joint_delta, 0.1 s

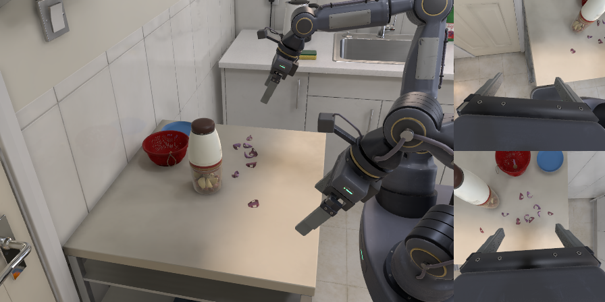R joints -9 2 -5 97 -22 58 4, 472 -273 1111, 42 3 -91, 6 -100 0, 110. L joints -35 -35 -15 116 -31 72 6, 309 282 1151, 53 -12 -84, -21 -98 0, 110. Torso joints 484. Base. Camera 315 846 1610, 21 -82 -53, -97 -23 -3

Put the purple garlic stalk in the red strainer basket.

done
